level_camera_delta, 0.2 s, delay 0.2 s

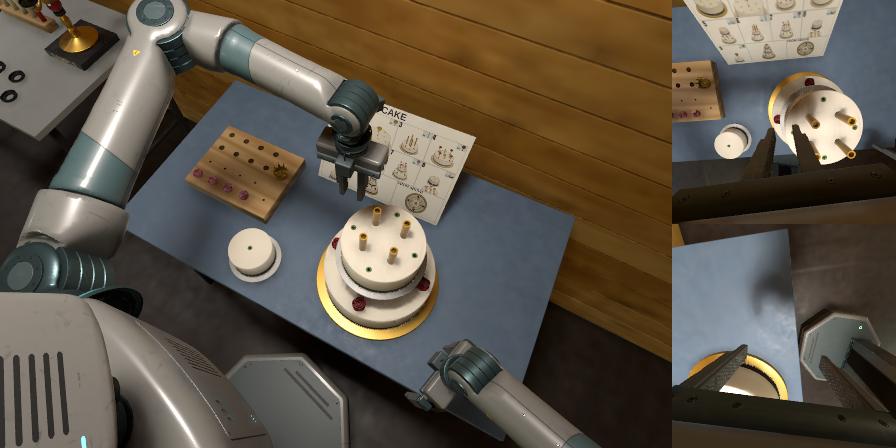R 183 964 94, -10 99 10, -69 0 -72, 128. L 11 745 450, 1 100 0, 91 0 -41, 30. Base. Camera 1116, -3 90 44, 100 3 0

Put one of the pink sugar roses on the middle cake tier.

R500500500500500500500 L402538552499482501500 B500500500
